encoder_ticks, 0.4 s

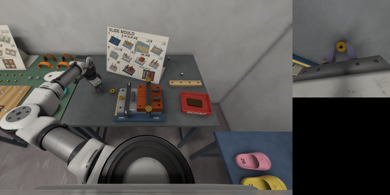R joints -73 89 100 81 -90 -80 34, 735 318 4, 0 1 -100, 67 74 1, 31. Torso joints 643. Base. Head 0 54. Camera 243 0 604, 58 0 -81, 0 -100 0
1218,3055,3181,2973,1029,1133,2430,31,643,0,0,2048,2049,2666

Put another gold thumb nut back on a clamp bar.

1215,3121,3134,3040,978,1081,2112,0,644,0,0,2048,2047,2666
